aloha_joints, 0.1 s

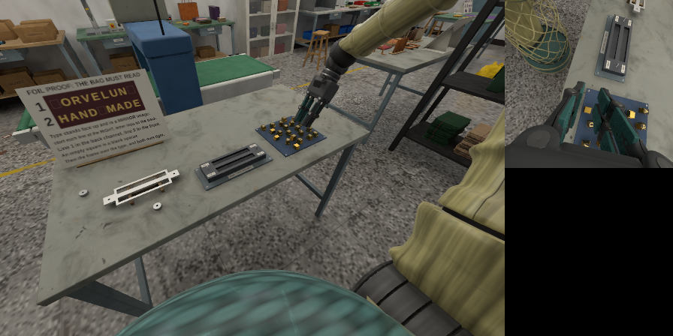R joints 159 31 -12 104 2 -64 -122, 633 -426 167, -9 49 -87, 98 18 0, 25. Torso joints 512. Base. Camera 125 -29 542, 65 -25 -72, -36 -93 0
[2.783, 0.539, -0.206, 1.810, 0.034, -1.109, -2.127, 0.23, 0.512, 0.000, 0.000, 0.000]

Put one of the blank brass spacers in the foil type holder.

[2.743, 0.548, -0.197, 1.806, 0.035, -1.077, -2.139, 0.23, 0.511, 0.000, 0.000, 0.000]
